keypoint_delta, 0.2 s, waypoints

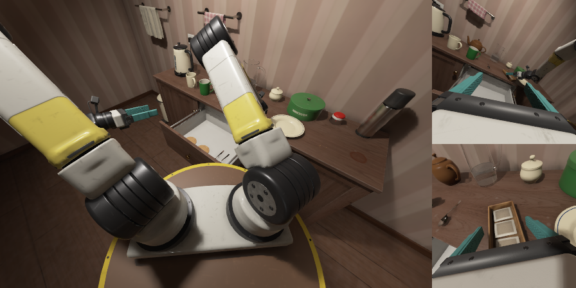R 234 561 779, 17 62 77, 98 0 -21, 110. L -290 390 547, 78 14 61, 62 -31 -72, 110. Camera 1400, 0 75 67, 100 0 0

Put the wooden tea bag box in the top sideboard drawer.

R503513514500499500500499500 L500500500500500500500500500
